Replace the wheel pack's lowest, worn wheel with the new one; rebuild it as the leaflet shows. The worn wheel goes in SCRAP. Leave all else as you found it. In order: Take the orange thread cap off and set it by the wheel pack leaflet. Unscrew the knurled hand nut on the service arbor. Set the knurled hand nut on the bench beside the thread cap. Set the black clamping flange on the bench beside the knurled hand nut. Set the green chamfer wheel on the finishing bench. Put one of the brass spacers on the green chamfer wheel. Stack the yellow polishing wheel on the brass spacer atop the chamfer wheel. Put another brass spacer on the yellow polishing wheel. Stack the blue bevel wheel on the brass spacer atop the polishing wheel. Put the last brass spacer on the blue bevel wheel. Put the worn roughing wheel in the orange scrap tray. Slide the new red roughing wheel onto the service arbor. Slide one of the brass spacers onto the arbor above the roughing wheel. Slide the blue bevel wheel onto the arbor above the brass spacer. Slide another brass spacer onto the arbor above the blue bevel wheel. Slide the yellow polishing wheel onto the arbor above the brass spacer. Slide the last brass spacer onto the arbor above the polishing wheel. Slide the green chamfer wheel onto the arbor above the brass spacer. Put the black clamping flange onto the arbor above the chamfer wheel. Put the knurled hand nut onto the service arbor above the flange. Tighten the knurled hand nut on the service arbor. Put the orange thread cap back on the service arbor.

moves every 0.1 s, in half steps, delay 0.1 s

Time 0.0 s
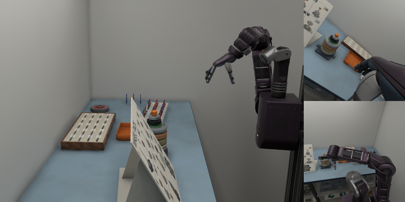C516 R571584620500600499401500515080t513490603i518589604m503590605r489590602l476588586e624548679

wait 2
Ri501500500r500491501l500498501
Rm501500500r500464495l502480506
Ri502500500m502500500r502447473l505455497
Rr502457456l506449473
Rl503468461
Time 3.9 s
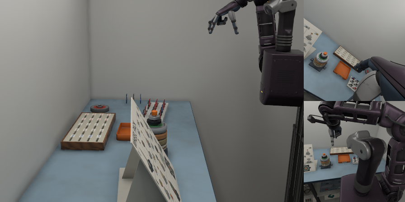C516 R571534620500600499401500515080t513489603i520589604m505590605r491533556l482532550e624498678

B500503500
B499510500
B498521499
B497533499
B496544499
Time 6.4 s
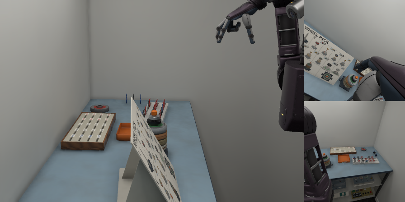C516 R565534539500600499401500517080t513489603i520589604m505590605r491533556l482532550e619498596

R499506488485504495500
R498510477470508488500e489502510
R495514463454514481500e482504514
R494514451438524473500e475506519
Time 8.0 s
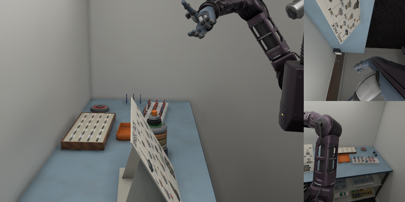C516 R517520531417476450527560425080t513489603i520589604m505590605r491533556l482532550e591513620

R374634655376612365500e455552541
R412648642385610378500e461548531
R448646621392608395500e466544522
R474640603404606409500e469542514
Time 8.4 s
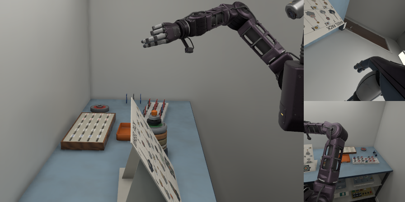C516 R494551565418555516464472411080t513489603i520589604m505590605r491533556l482532550e583523627

R495630586416604421500e472538509
R510620573428598433500e472536507
R522610561439594443500
R528596553451586453500
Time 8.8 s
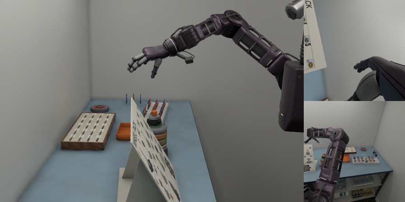C516 R495573579461590517412469463080t513489603i520589604m505590605r491533556l482532550e577530629

R532582544461578460500
R534566536470566466500
R532552526478554472500
R525538518485542480500
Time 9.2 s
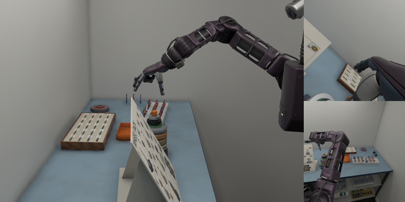C516 R502589587491600504402491516080t513489603i520589604m505590605r491533556l482532550e575535630

R517524510493528488500
R509512504496514494500
hold
R504500497501502498500
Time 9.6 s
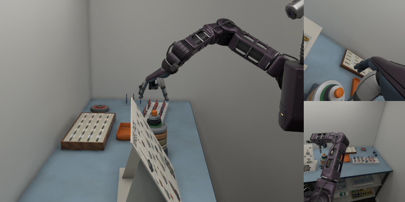C516 R505594589500600499405500533080t513489603i520589604m505590605r491533556l482532550e574536630

R504498497
hold
hold
hold
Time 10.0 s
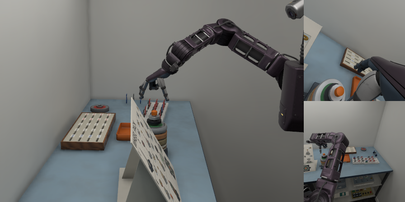C516 R505594589500600500406500533080t513489603i520589604m505590605r491533556l482532550e574536630

R502498496
R503498495
hold
R504498497
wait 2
R502500496500496500500t500501500i500499500m500499500
R502502496500492500500i500497501m500499500
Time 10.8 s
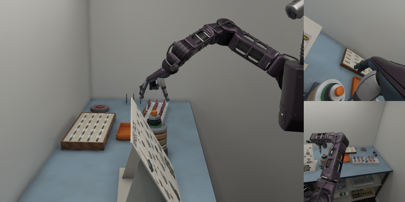C516 R505593589500600500406500533080t513489603i520589604m505590605r491533556l482532550e574536630

R502504496500486500500t500509502i500493502m500495500r500501499l501501499
R503506499500480500500t500505501i500495501m500495500l501500500
R503508499499474502500m500495500
R503510499501472503500t500508501i500498500l500500499
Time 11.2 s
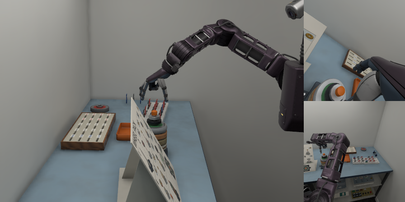C516 R505595589500600500402500520075t513496605i520582606m505584605r491534555l482533550e574537633

R503510499502472501500t500503500i500498500m500496500l500501500
R502510496500472500500t500511501i500496500m500495500r500500499l500500499
R502508496500472500500t500501499i500498499r500500501l500500501
R503508499500472500500t500502499i500497499m500495500
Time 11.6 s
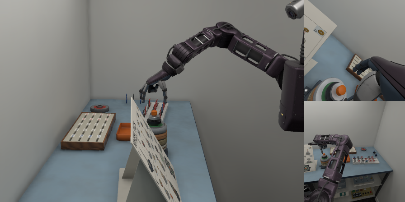C516 R505597589500600500400500504063t513503605i520579606m505580605r491534555l482533549e575540637

R503510499500472500500t500501499i500496500m500495500r500500501
R503510499500472500500t500504500m500497500
R502510496500472500500t501519499i500490500m500491499r500500498l500500498
R504510497500472500500t500505500i500496500m500495500r500500499l501500500
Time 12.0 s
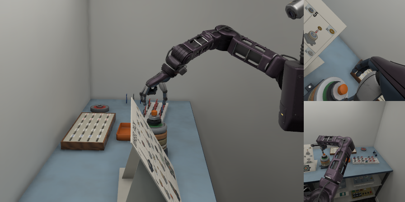C516 R506598589500600500401500485056t513506604i520575606m505575605r492534556l482533550e575544641

R502510496500472500500t500502500i500496500m500495500e503512512
R503508499500472500500t500505500i500496500m500496500l501500500
R503508499500474500500t501520496i499490499m500491498r500500498l500500498
R503508499500476500500t500501500i500495500m500496500r500500501l499500500
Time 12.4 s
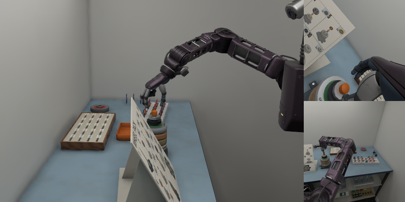C516 R506600589500600500406500467039t513516604i520567605m505567605r492534555l483533550e576547643

R501506498500482500500t500504500i500495500m500495500r500499500l499500500
R501504498500488500500t499490501i501501500m500501501r500500501l500500501
R502502496500494500500t499494501
hold
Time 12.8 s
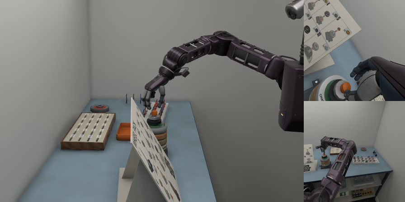C516 R506602589500600500410500457033t513517604i520563605m505563605r492534555l482533550e576549644

hold
hold
R503508499t500505499i500499500m500499500
R503516499t501511498i499496500m500496499r500500499l500500499
R503522499t501505499i500499500m500499500r500500501l501500500
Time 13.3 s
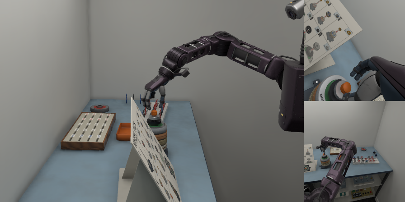C516 R506603589500600500410500456034t512517604i520563605m505563605r492534555l482533550e575550645

R502522496t501510498i499495499m500495499r500500499l501500499
R502520496t500495501i501500500m500500501r500500501l500500501
R502516496t499500501i500497501m500496501
R501510498t499496501i500497501m500497501l500500501
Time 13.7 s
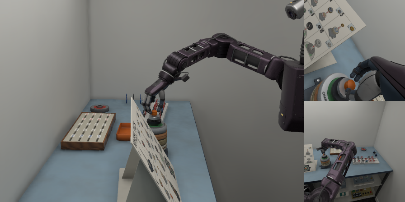C516 R506607589500600500410500456025t513522604i520560605m505560605r492534555l482533550e575551645

R501506498i500496500m500495500
Rt500498500i500494500m500495500
Ri500495500m500495500
Ri500495500m500495500
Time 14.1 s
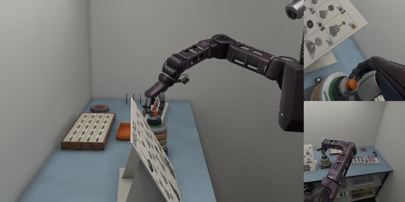C516 R506608589500600500410500456022t512519604i520554606m505554606r492534556l482533550e575552645

Ri500494499m500500499
Rt501504499i500497499m500497498r500500499
Rt501513497i499494498m500494497r500500498l500500498
Rt502522493i498490496m500489495r500500497
Rt502524491i498487495m499487494l501500498
